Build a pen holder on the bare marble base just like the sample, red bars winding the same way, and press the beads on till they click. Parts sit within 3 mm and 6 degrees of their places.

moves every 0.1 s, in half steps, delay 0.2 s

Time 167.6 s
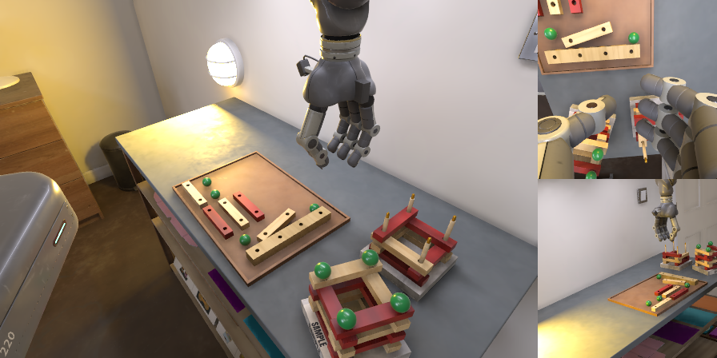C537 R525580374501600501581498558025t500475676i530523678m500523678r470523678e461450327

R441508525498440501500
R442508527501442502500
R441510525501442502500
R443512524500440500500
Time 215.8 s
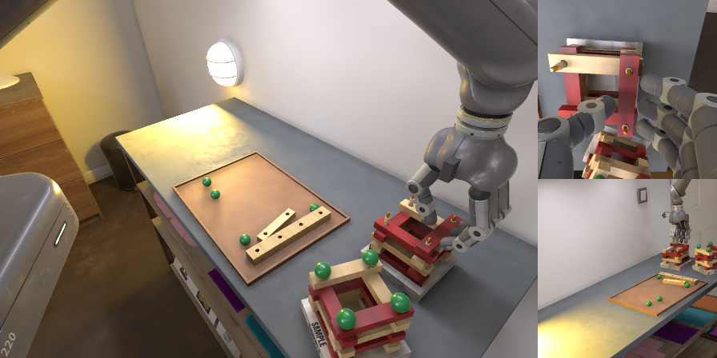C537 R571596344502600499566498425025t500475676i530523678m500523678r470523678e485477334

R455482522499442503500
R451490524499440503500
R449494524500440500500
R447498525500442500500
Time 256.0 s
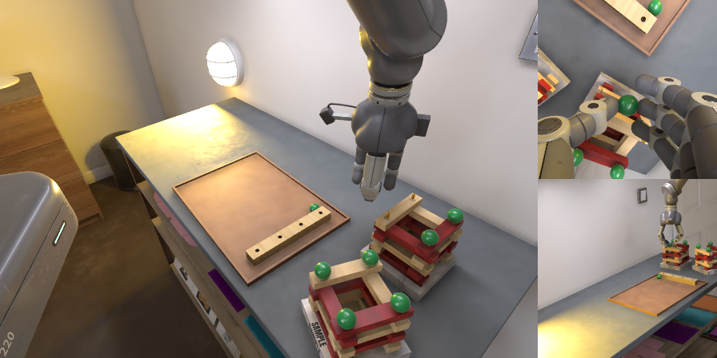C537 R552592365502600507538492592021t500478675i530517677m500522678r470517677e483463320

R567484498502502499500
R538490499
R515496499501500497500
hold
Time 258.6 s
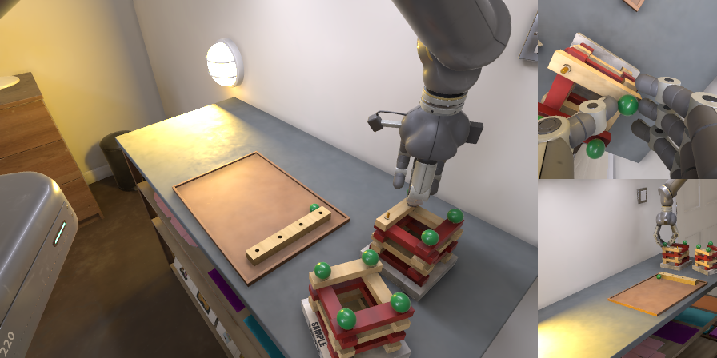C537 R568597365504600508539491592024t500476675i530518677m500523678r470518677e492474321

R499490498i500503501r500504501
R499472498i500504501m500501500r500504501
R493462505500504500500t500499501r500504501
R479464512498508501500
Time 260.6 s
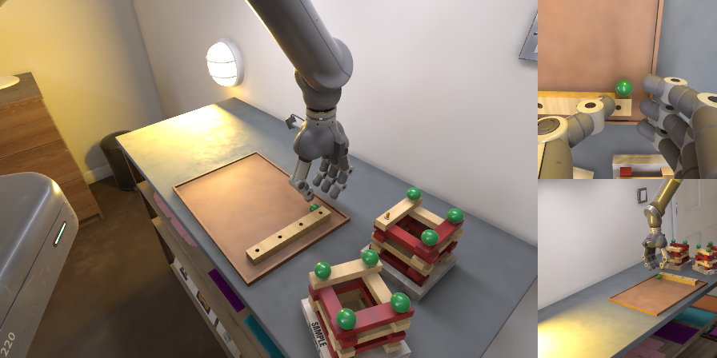C537 R525615390500600500583500556028t500474676i530524678m500525678r470524678e471474347

hold
R498506501500496500500
R497516503500488500500
R499526503500484500500
R500538500500488500500
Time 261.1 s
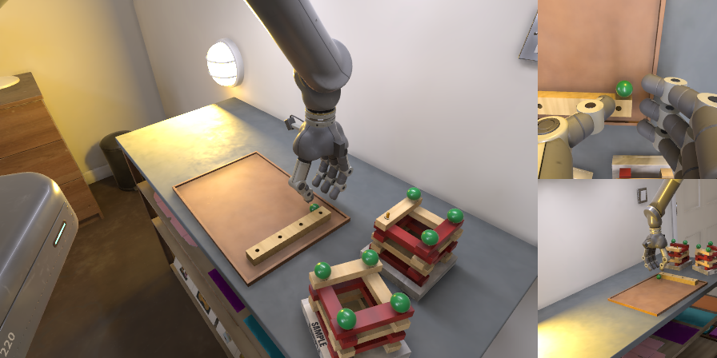C537 R524616390500600500580500560028t500474676i530524678m500525678r470524678e471476347

R500538500500494500500
R498530501
R503518503
R509508507
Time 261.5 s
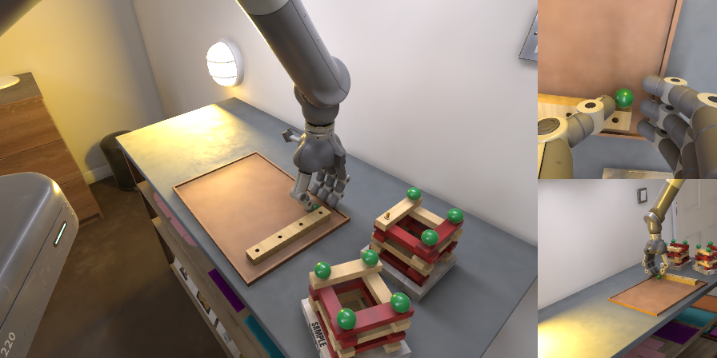C537 R524624390500600500577500564028t500474676i530524678m500525678r470524678e474481349

R514502510
R515500512
R512496509
R503492503
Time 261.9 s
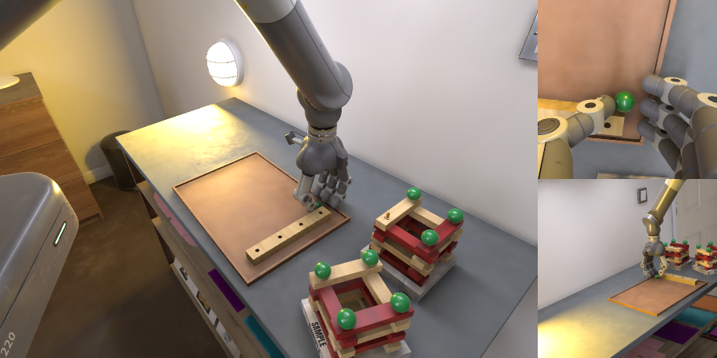C537 R527625393500600500577500564028t500474676i530524678m500525678r470524678e475483350

R499482498
R497468499
R499466498500490500500
R499478498500476500500
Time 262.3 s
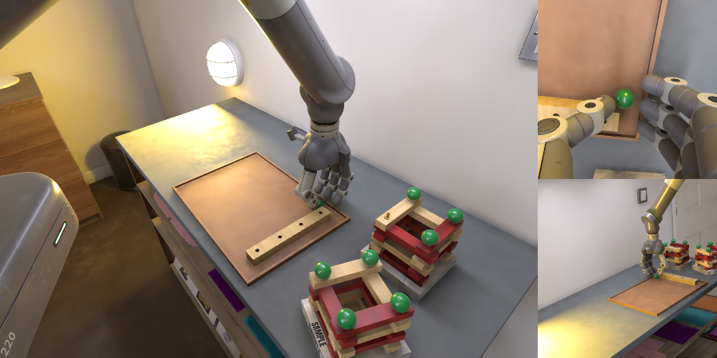C537 R527621393500600500577500564028t500474676i530524678m500525678r470524678e474481349

R500490500500468500500
R500496500500464500500
R500498500500462500500
R500498500500462500500
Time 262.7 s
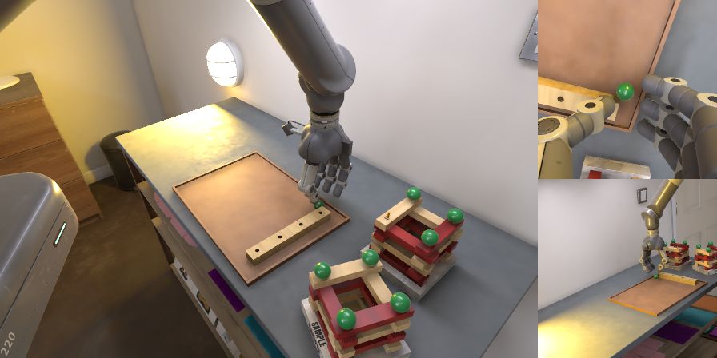C537 R527618393500600500560500580028t500474676i530524678m500525678r470524678e475478346

R500496500502462499500
R500496500502462499500
R499498498500464500500
R499498498500464500500
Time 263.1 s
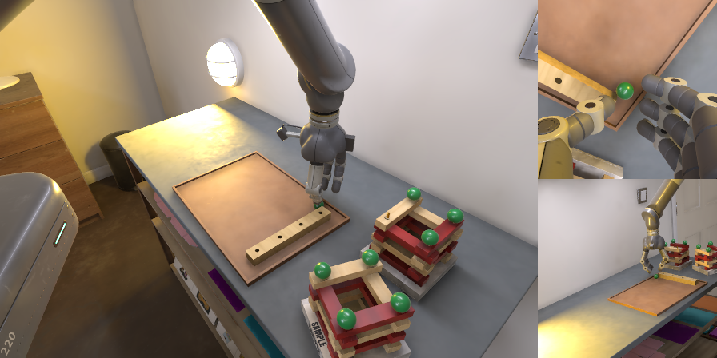C537 R527617393501600501534499594028t500474676i530524678m500525678r470524678e477477343

R500498500500462500500
R500496500500462500500
R500496500501462502500
R500498500501464502500
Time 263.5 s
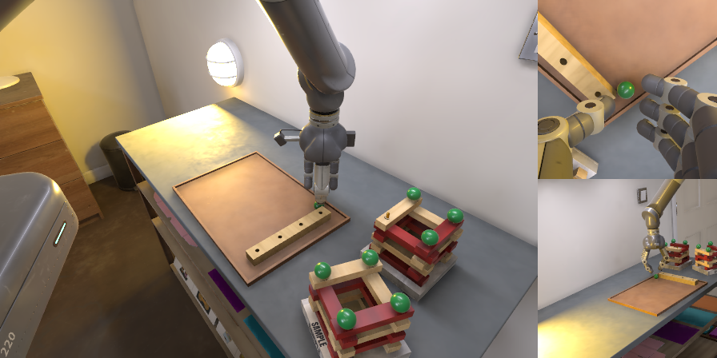C537 R527617393500600501506499600028t500474676i530524678m500525678r470524678e480477341

R499498498502464499500
R499498498502462499500
R500496500500462500500
R500496500500464500500
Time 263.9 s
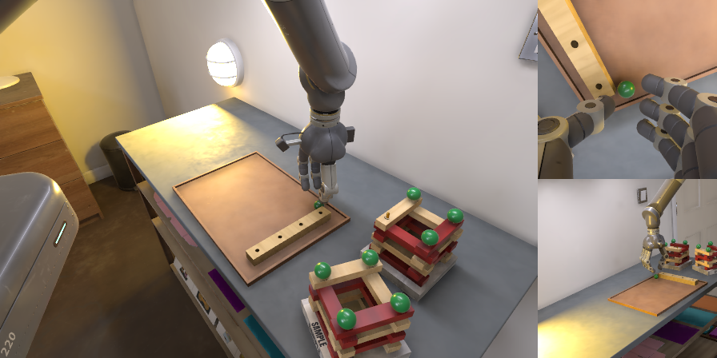C537 R527616393500600502477498597028t500474676i530524678m500525678r470524678e483477337

R500498500500464500500
R499498498501462502500
R499498498501462502500
R499498498500464500500
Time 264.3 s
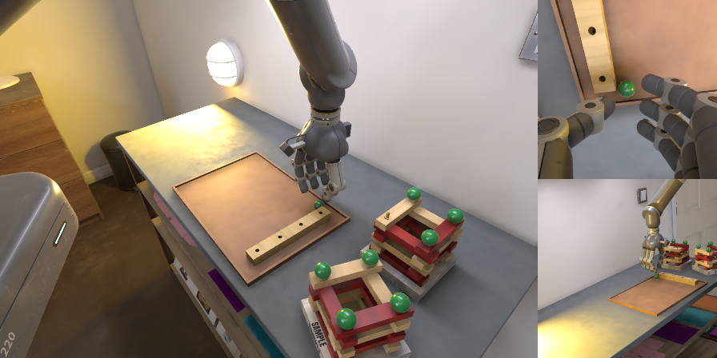C537 R527616393499600502450498587028t500474676i530524678m500525678r470524678e485477335

R498498501500464500500
R498498501501462502500
R501498497503462501500
R499498498502464499500
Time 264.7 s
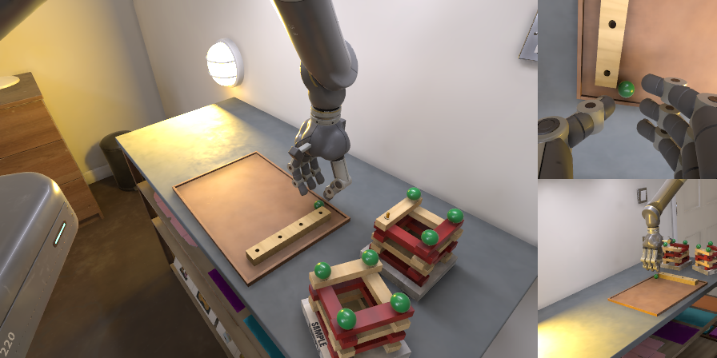C537 R527615393498600502427497569028t500474676i530524678m500525678r470524678e487478332

R499498498500466500500
R497498499500470500500
R499500498500472500500
R499500498500472500500
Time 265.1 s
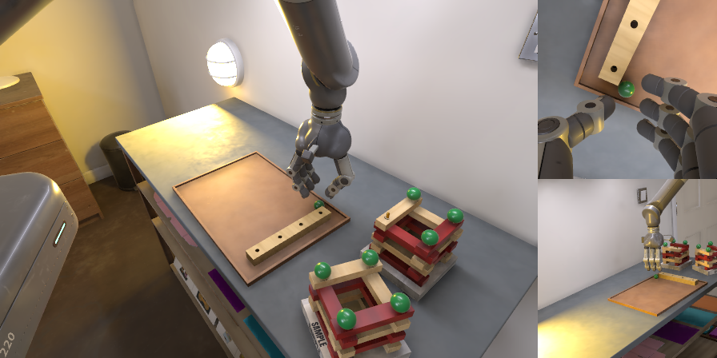C537 R526615392497600502412497547028t500474676i530524678m500525678r470524678e489478330

R499500498501480502500
hold
R500498500500498500500
hold
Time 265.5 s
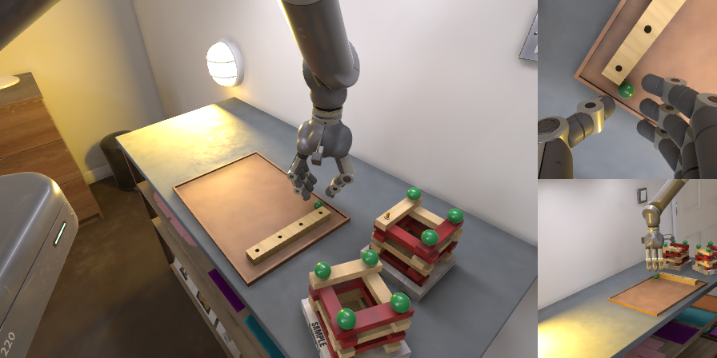C537 R526615392496600502406496534028t500474676i530524678m500525678r470524678e491479329

hold
hold
R500512500
R501526502
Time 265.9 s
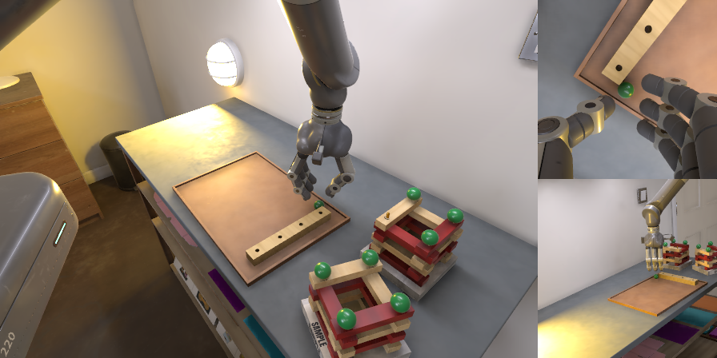C537 R526615392497600501406496533028t500474676i530524678m500525678r470524678e490479329

R503542503e505526520
R503550501e505532521
R500542500e507528513
R499528498e506518506
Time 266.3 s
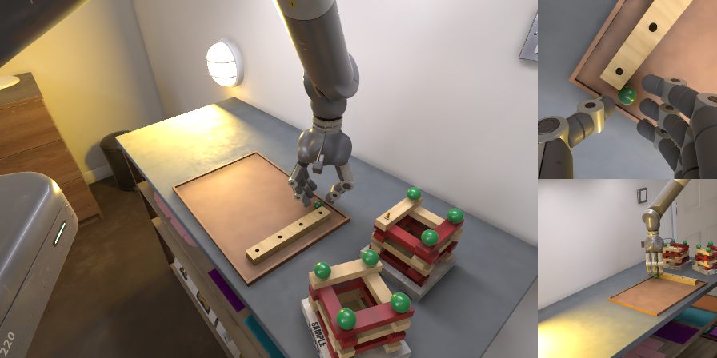C537 R527623392496600501406496534028t500474676i530524678m500525678r470524678e492484332

R500512500e503508503
Rt500499500e501502502
hold
R500502500500500500500
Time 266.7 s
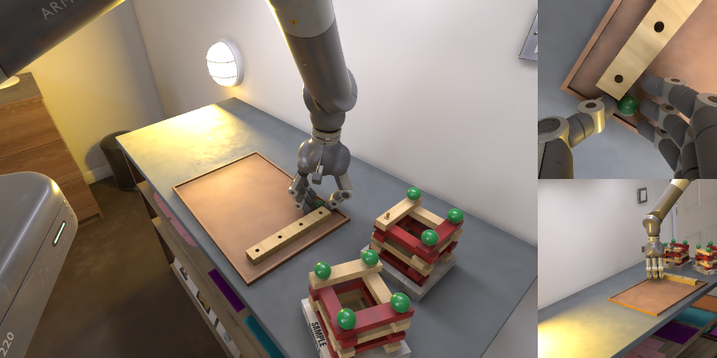C537 R527627392497600501406496534027t500474676i530524678m500525678r470524678e492487333

Rt500504500i500497500m500495500r500497500
Ri500496500m500494500r500496500
Rt500505500i500496500r500496500
Rt500501499i500501500m500499499r500501500
Rt500503499i500501500m500498499r500501500
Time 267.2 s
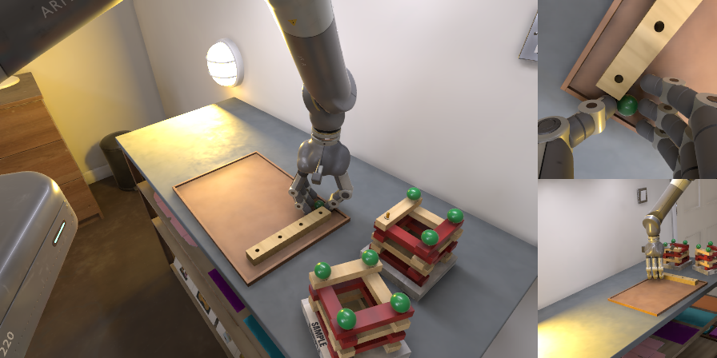C537 R527627392497600501406497534023t500476676i530521678m500522679r470521678e492487333

Rt500506497i500499499m500496498r500499499
R500498500t500507497i500497499m500495498r500497499
R500484500t500506498
R502464499m500494498
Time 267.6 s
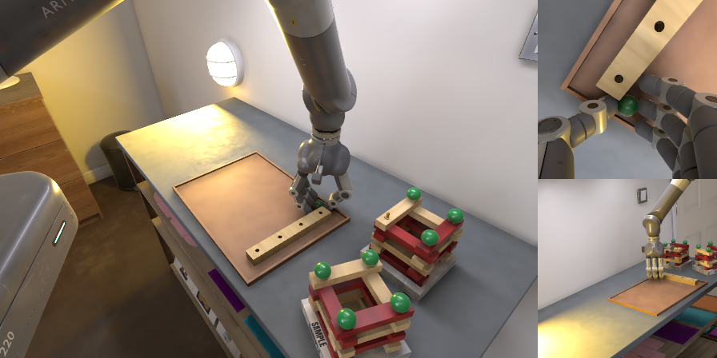C537 R526627392497600501406497534021t500478675i530520677m500522678r470520677e492487333

R507446489
R513434476501500502500m500493498
R528430458
R540432439499500504500
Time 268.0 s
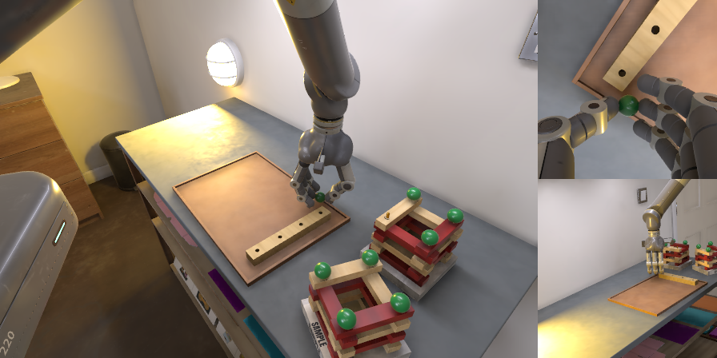C537 R528616390497600502406496534021t500478675i530519677m500523678r470519677e491479328

R547436430
R548442426501500504500
R549446423501500504500
R551448423499500504500
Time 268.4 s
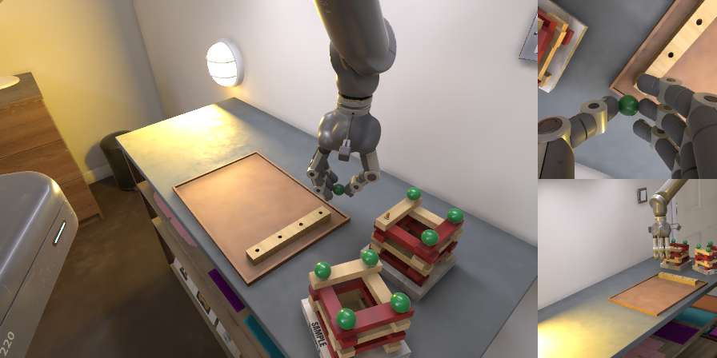C537 R538602376495600502406494534021t500478675i530519677m500522678r470519677e492470315

R551452423499500504500
R550456425501500504500
R540468439
R528478458
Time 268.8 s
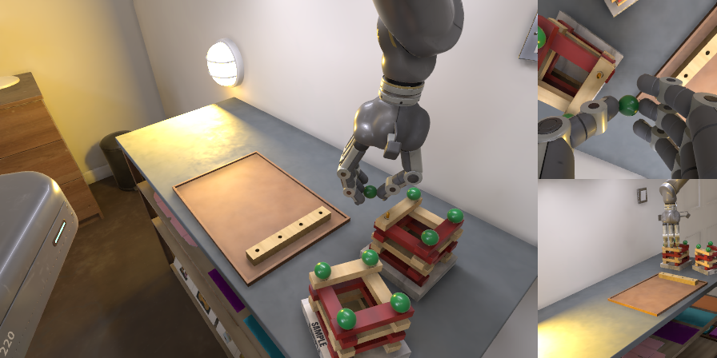C537 R549591359492600503406491533021t500478675i530519677m500522678r470519677e493466303

R514490480
hold
R500500500
hold
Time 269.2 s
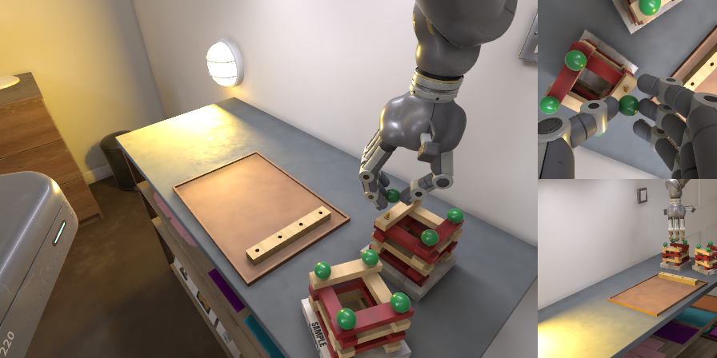C537 R553588353492600503406491533021t500478675i530519677m500522678r470519677e493465300

hold
R500514500
R500526500
R500530500499500503500
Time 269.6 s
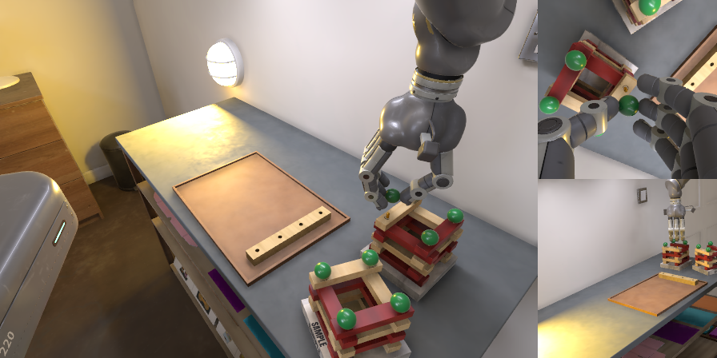C537 R553589353492600503406491533021t500478675i530519677m500522678r470519677e493466300

R499524498
R499518498500500500500
R500512500
R500510500
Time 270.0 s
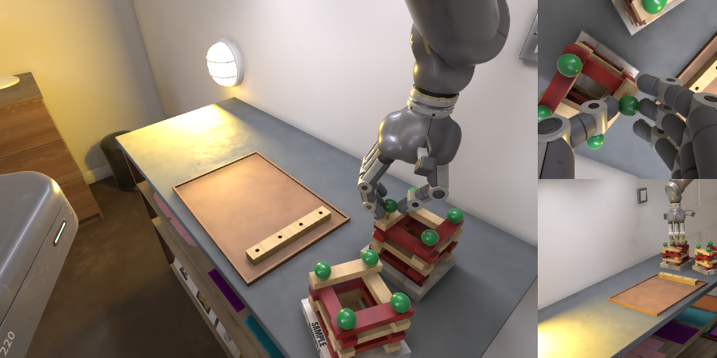C537 R552594353491600503406490533021t500478675i530519677m500522678r470519677e495469301

R500512500
R500510500
R500508500
hold
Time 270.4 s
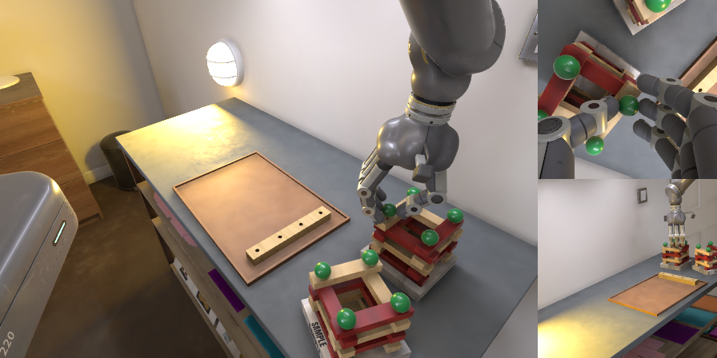C537 R552597353491600503406490533021t500478675i530519677m500522678r470519677e496470301

hold
hold
Rt500502500m500496499
Rt500499500m500499500
Rt500499500i500502500m500502500r500502500
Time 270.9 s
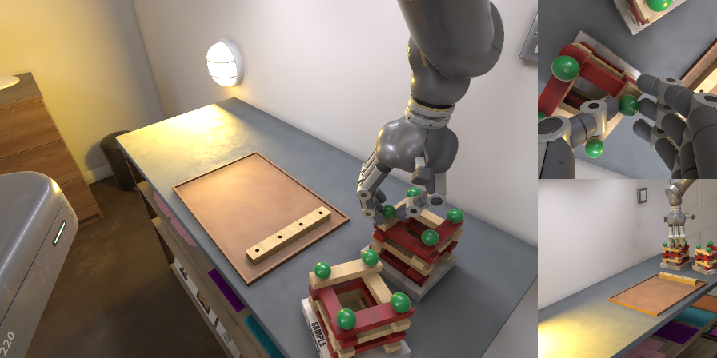C537 R552597353491600503406491533021t500478675i530519677m500523678r470519677e496470301

Rt500498500m500502500
Ri500502500r500502500
hold
R498492501499500498500t500499500i500502501r500502501
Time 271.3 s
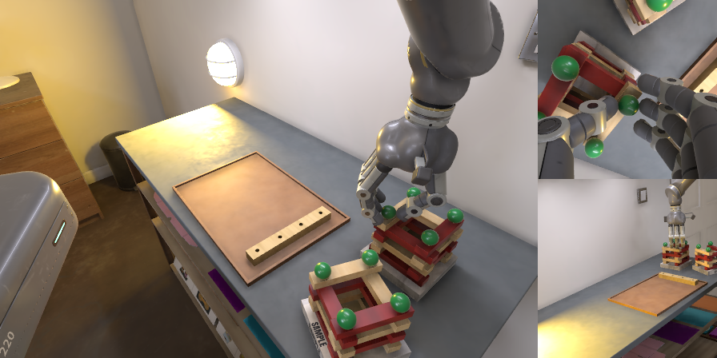C537 R552597353491600503406491533025t500477675i530520677m500524679r470520677e496470301

R496480501497500492500t500498501i500503501r500503501
R494468502496500489500r500503501
R493462505496500489500
R495470504497500491500t500499500
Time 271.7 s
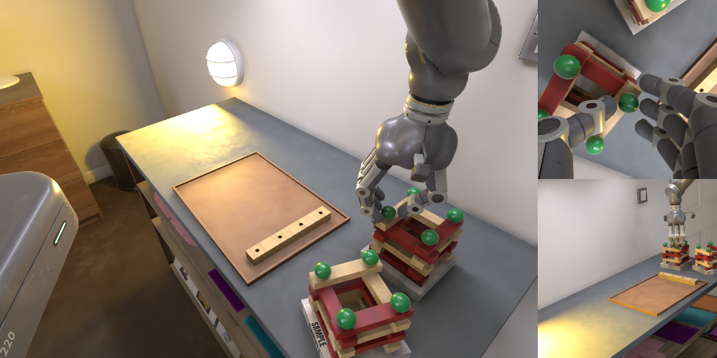C537 R552595353495600502406494534026t500475676i530523678m500525679r470523678e493466302

R498486501t500499500i500501500r500501500
hold
hold
hold
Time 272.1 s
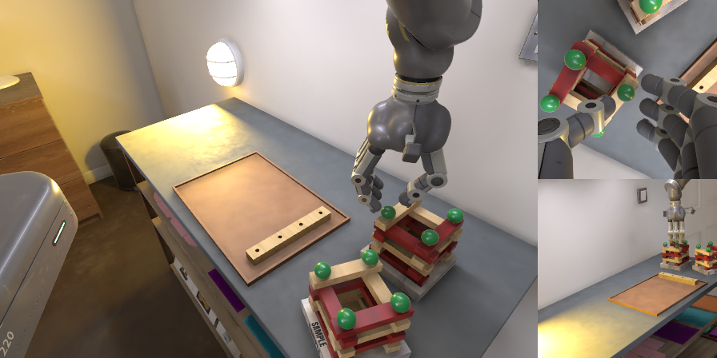C537 R551589354500600500406500534028t500474676i530524678m500525679r470524678e490462303

hold
R504498494t500505500i500496500m500494499r500495500
R509496488
R515494482t500505500i500496500m500494500r500495500
R520494474t500505500i500496500m500495500r500495500
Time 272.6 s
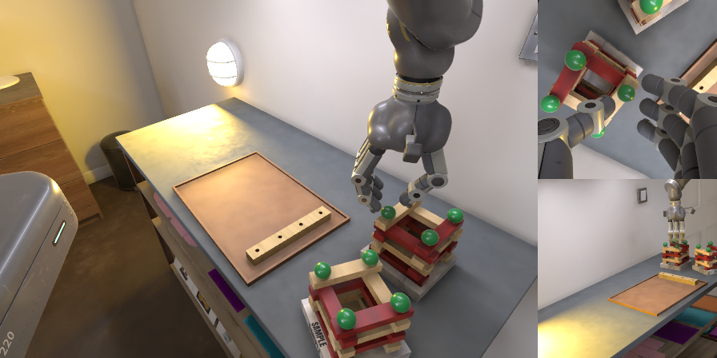C537 R552589353500600500406500534023t500476676i530523678m500522678r470522678e490462302

R525498463t500505500i500496500m500495500r500495500
R530502460t500505500i500496500m500495500r500495500
R532504459t500505500i500495500m500495500r500495500
R531508462t500505500i500495500m500495500r500495500
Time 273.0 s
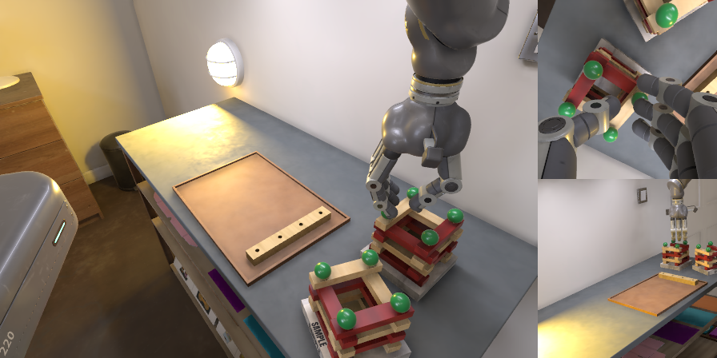C537 R557588346500600500406500534011t500481676i530518678m500516678r470516678e492463298

R523512469t500505500i500495500m500495500r500495500
R515516478t500505500i500495500m500495500r500495500
R511516488t500505500i500495500m500496500r500495500
R504514494i500495500r500497500
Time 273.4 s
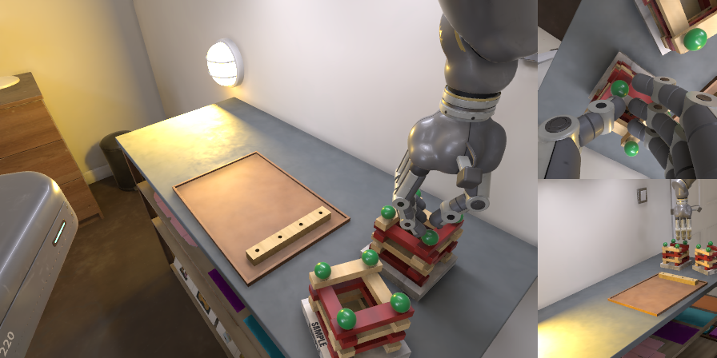C537 R563591339500600500406500534000t500487676i530512678m500510678r470510678e494466295

R499514498t500507497i500497499m500495498r500497499
R497514499t500504498i500499499m500496498
R497520499t500506497m500495498r500498499
R497524499t500505498m500495499
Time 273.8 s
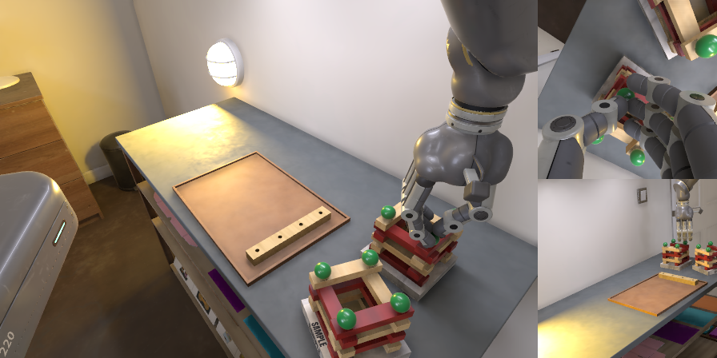C537 R564593338500600500406500534000t500489676i530507678m500509678r470506678e495467295

R495522498
hold
R498508501
R503494501
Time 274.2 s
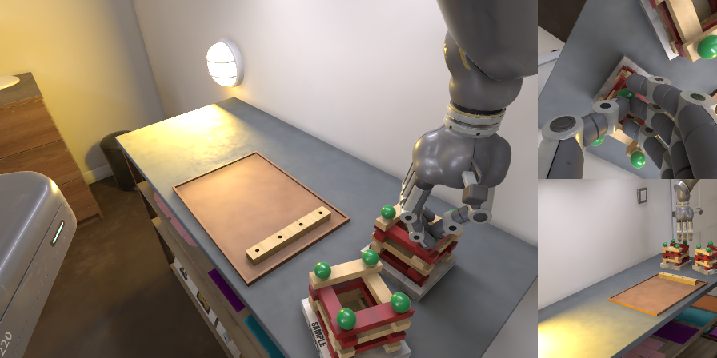C537 R564594337501600500406501534000t500491675i530507677m500512679r470505677e495467295

R508482506
R513474512
R533476527t500505498i500499500
R553484541m500493498r500499500
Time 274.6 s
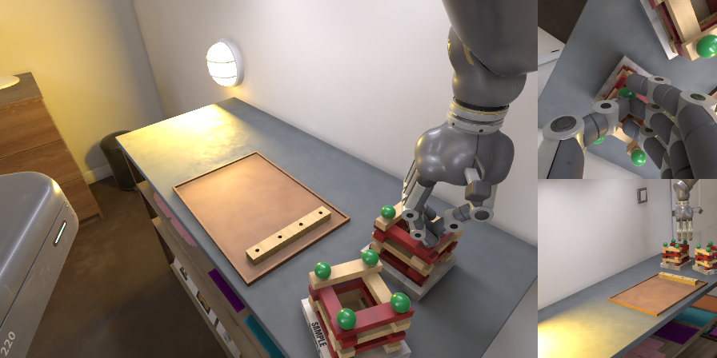C537 R565591338500600500406500534000t500491675i530507677m500510679r470505677e495467295

R561502546t500506497i500498499m500493497r500498499
R555514542t500507497m500492497
R536520530i500498499r500498499
R520522514t500508497m500491497
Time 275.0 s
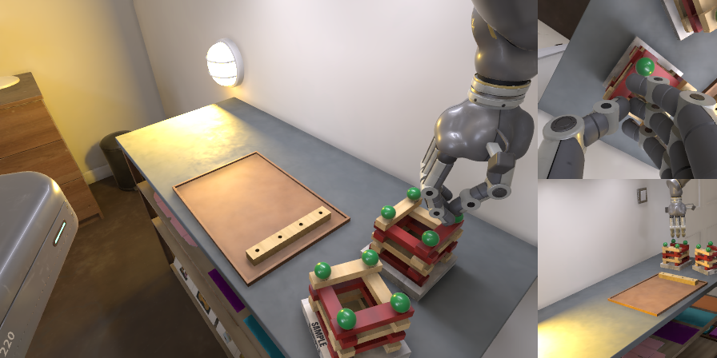C537 R576589347499600500406500534000t500491675i530506677m500510679r470504677e501478302

R506520504t500503499i500502501m500494498r500502501
R499518498t500500499m500495498
R497520497t500503499i500501501m500494498r500502501
R497524497
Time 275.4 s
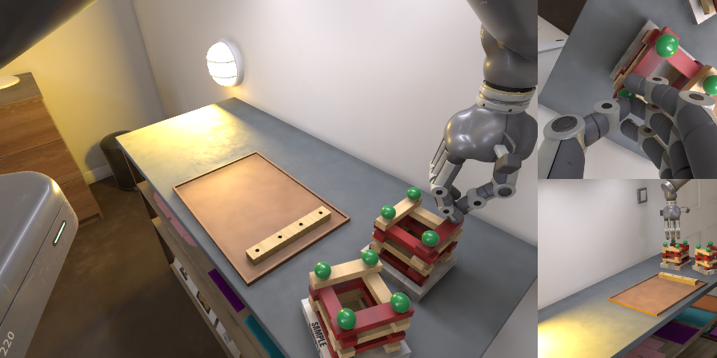C537 R580593350500600500406500534000t500492675i530506677m500510680r470504677e503482304

hold
Rm500492497
R499506498
R500492500
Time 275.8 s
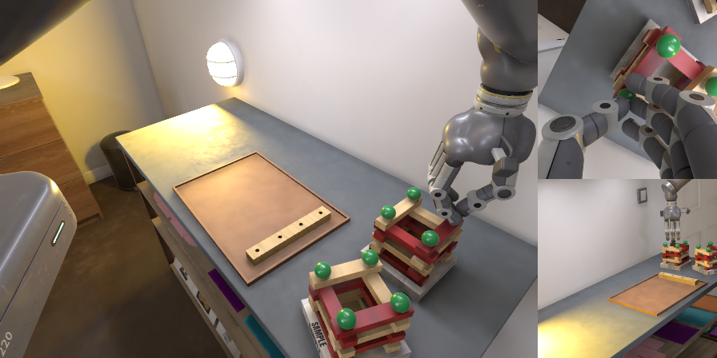C537 R579594350501600500406501534000t500490675i530506677m500512680r470505677e503482304

R498482505
R488474515
R472474535t500504498r500499500
R459482553t500505498
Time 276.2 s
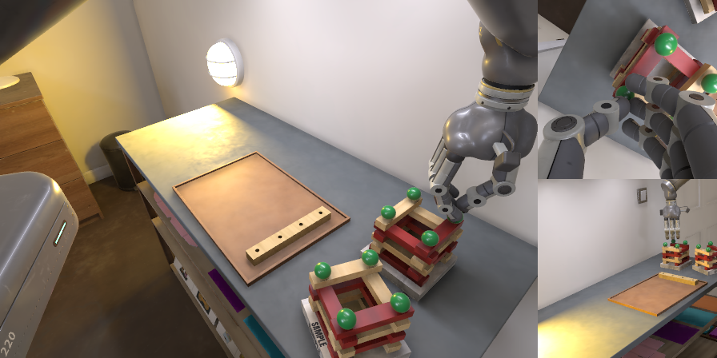C537 R579591351500600500406500534000t500491675i530506677m500510679r470505677e502480304

R454498561t500506497i500499499m500493497r500499499
R458514555m500492497r500499499
R471522538t500507497i500498499r500499499
R487524517t500508497m500491497r500498500
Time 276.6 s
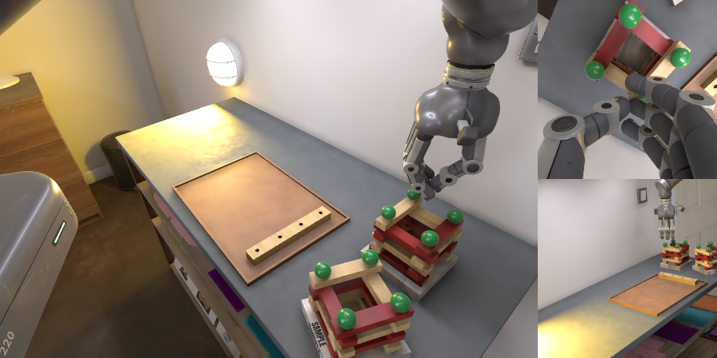C537 R569590363500600500406500534000t500492675i530505676m500510679r470503676e498477310

R493522505t500503499i500501501m500494498r500501501
R496518499t500500499i500503501m500495498r500502501
R497520497t500503499i500502501m500493498
R499524496m500493497r500501500
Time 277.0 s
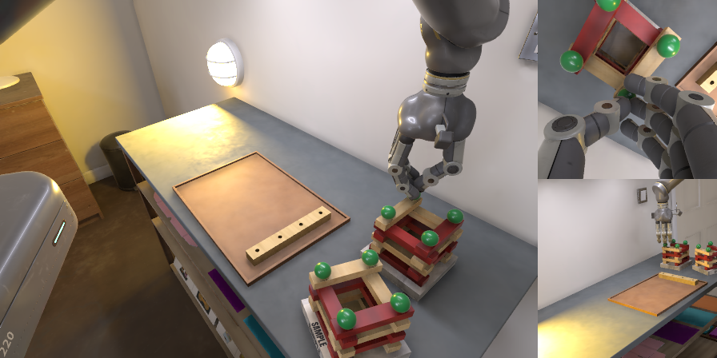C537 R567593366500600500406500534000t500491675i530506677m500511680r470504677e499478312

R499524496
R497518499
R500508500
R502494499
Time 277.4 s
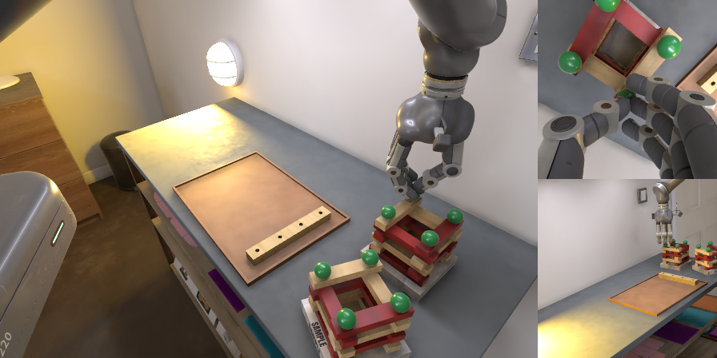C537 R567594366501600500406501534000t500491675i530507677m500512680r470504677e499478312

R496482495
R487474488
R465474474t500504498i500499500r500499500
R447482459t500505498
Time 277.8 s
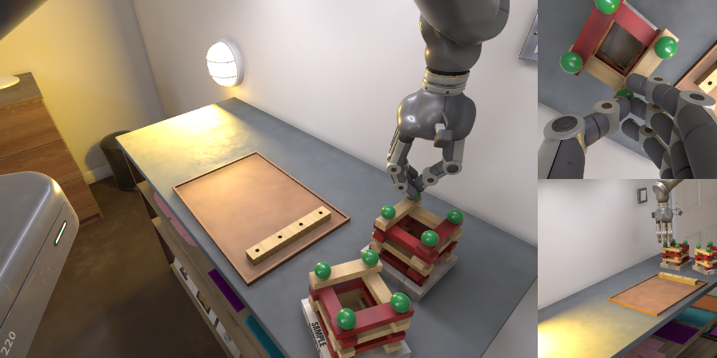C537 R566591364500600500406500534000t500492675i530507677m500511679r470504677e497475310

R439498454i500498499m500492497
R444512456t500506497
R462522471r500499499
R483522487t500507497m500491497
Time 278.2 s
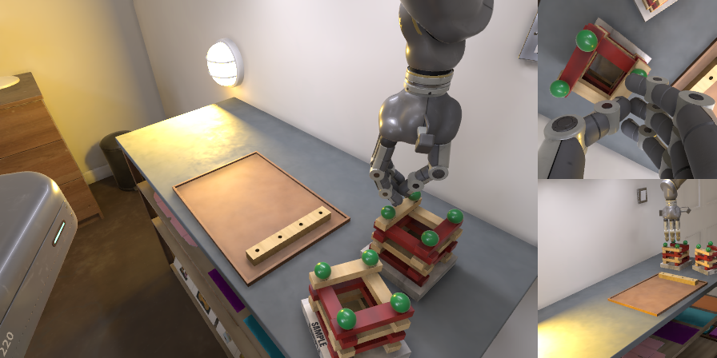C537 R554590355501600500406501534000t500492675i530505677m500511679r470504677e491464304

R494520496t500505498r500499500
R497518497t500500499i500502501m500495498r500502501
R495520498t500503499i500501501m500492498
R497524499t500503499m500492497r500501500
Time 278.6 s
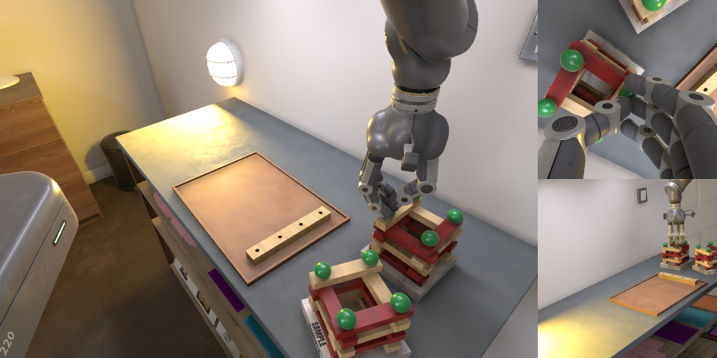C537 R552593354501600500406500534000t500492675i530505677m500511680r470503677e491464303

R497522499
R497520499
R500508500
R502498499
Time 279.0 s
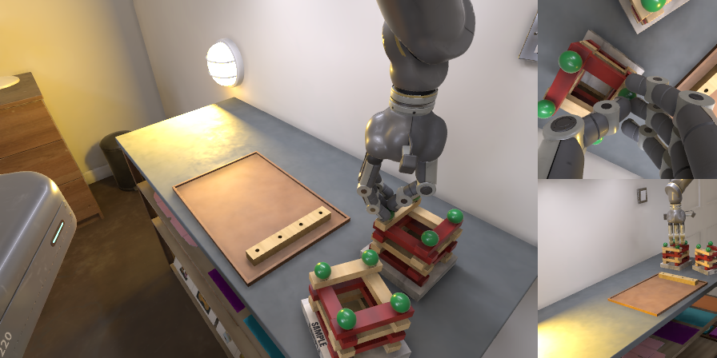C537 R551593354501600500406501534000t500492674i530506678m500512680r470504677e491464303

R502496499
hold
hold
Rt500505498i500499499
